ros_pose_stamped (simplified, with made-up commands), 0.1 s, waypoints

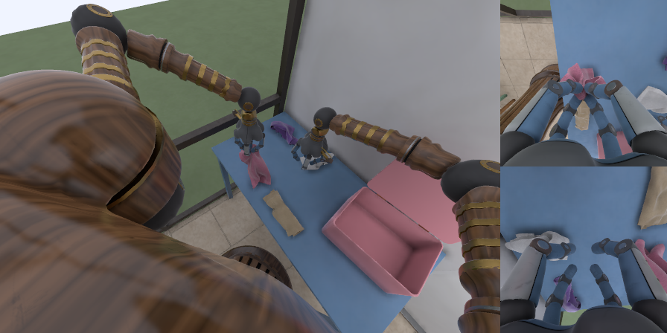R 668 105 929, -1 0 -100, -26 97 0, 47, tips 0 -34 179, 34 0 179, 0 33 179, -34 0 179. L 521 348 999, 0 0 -100, 91 42 0, 13, tips 0 16 179, 16 0 178, 0 -17 177, -16 -1 178. Base. Head 35 58. Camera 94 43 1686, 43 30 -85, 57 -82 0
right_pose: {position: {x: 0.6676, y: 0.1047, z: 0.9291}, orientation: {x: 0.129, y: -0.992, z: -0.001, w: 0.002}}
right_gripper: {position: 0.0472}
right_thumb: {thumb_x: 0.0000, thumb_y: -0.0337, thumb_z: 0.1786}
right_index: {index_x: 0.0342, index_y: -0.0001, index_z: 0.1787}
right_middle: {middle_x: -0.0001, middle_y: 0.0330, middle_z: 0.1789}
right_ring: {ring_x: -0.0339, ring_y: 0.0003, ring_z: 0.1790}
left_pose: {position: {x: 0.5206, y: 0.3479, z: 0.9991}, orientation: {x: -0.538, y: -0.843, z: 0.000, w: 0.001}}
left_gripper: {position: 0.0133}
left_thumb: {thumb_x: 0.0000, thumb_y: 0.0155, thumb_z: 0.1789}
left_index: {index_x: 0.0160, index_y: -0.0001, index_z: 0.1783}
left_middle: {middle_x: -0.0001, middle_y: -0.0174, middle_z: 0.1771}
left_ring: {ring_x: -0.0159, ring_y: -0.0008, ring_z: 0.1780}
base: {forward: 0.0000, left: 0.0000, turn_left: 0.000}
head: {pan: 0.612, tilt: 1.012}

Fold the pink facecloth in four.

right_pose: {position: {x: 0.6668, y: 0.1050, z: 0.9290}, orientation: {x: 0.129, y: -0.992, z: -0.001, w: 0.003}}
right_gripper: {position: 0.0470}
right_thumb: {thumb_x: 0.0000, thumb_y: -0.0343, thumb_z: 0.1788}
right_index: {index_x: 0.0341, index_y: -0.0001, index_z: 0.1787}
right_middle: {middle_x: -0.0005, middle_y: 0.0331, middle_z: 0.1788}
right_ring: {ring_x: -0.0338, ring_y: 0.0003, ring_z: 0.1790}
left_pose: {position: {x: 0.5249, y: 0.3584, z: 0.9929}, orientation: {x: -0.534, y: -0.845, z: 0.000, w: 0.002}}
left_gripper: {position: 0.0006}
left_thumb: {thumb_x: 0.0000, thumb_y: 0.0082, thumb_z: 0.1753}
left_index: {index_x: 0.0063, index_y: 0.0001, index_z: 0.1731}
left_middle: {middle_x: -0.0003, middle_y: -0.0086, middle_z: 0.1727}
left_ring: {ring_x: -0.0059, ring_y: 0.0001, ring_z: 0.1723}
base: {forward: 0.0002, left: 0.0000, turn_left: 0.000}
head: {pan: 0.611, tilt: 1.012}
